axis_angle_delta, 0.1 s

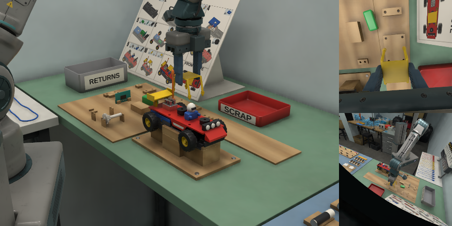R 382 -433 93, -1 1 -100, 52 -85 -1, 48. Base. Camera -752 -260 476, 92 -10 -39, -11 -99 -1

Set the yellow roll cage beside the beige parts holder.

position: 1.6 1.0 -2.1; rotation: -0.26 -0.93 0.24 0.1; gripper: 3.8
base: 0.0 0.0 0.0
